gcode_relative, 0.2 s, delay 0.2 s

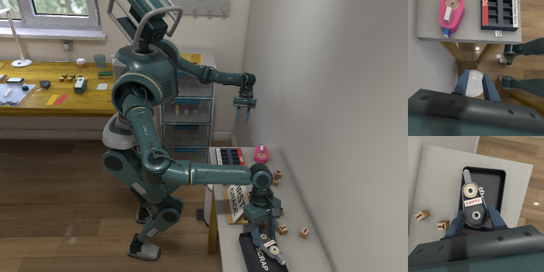R 523 -561 71, 18 -30 -94, -84 -55 1, 51. L 470 109 71, -3 -45 -89, -100 7 0, 30. Base. Camera 347 -1133 832, -4 82 -57, 100 8 5

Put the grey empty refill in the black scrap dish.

T1 G91 G1 X-2.6 Y1.0 Z-12.4 A0.0 B0.0 C0.0 S42.4
